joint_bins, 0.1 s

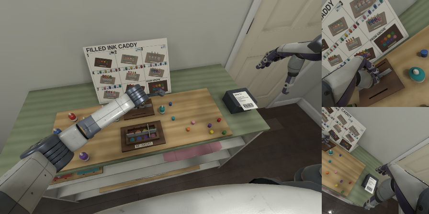R joints 45 119 -40 129 97 -50 24, 386 -432 1146, 0 0 -100, 100 0 0, 96, tips 15 -12 123, 21 106 124, 4 106 125, -13 107 122, -28 104 102. L joints 49 10 -69 81 15 -76 65, 604 -20 842, 1 0 -100, -100 -1 -1, 0, tips 15 -40 125, 24 -53 126, 6 -54 125, -10 -40 63, -21 -39 57. Torso joints 745. Base. Camera 123 -16 1449, 59 -13 -80, -22 -98 0

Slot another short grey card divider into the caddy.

128 128 128 128 128 128 128 255 128 128 128 128 128 128 128 128 128 128 128 128 128 128 128 131 129 127 130 131 126 129 0 128 128 128 128 128 128 128 128 127 128 128 126 128 127 127 128 128 128 128
